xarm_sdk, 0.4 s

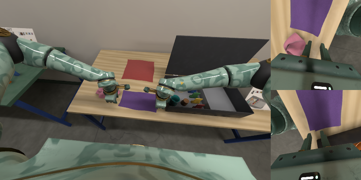R 390 -110 82, 9 -1 -100, 99 -7 9, 30. L 394 154 98, 10 0 -100, -99 3 -10, 30. Base. Head 5 55. Camera 124 6 605, 57 5 -82, 9 -100 0
right.set_servo_cartesian([390.2, -110.4, 82.0, 174.6, 0.2, 85.8])
right.set_gripper_position(230)
left.set_servo_cartesian([394.4, 154.1, 98.4, -174.4, -0.1, -91.5])
left.set_gripper_position(230)
base.move(0.0, 0.0, 0.0)
head.move(4.9, 55.0)

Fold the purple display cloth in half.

right.set_servo_cartesian([392.7, -106.1, 85.4, 175.4, -0.1, 82.1])
right.set_gripper_position(423)
left.set_servo_cartesian([396.0, 159.7, 106.0, -175.3, -0.3, -91.6])
base.move(0.0, 0.1, 0.0)
head.move(4.8, 55.0)
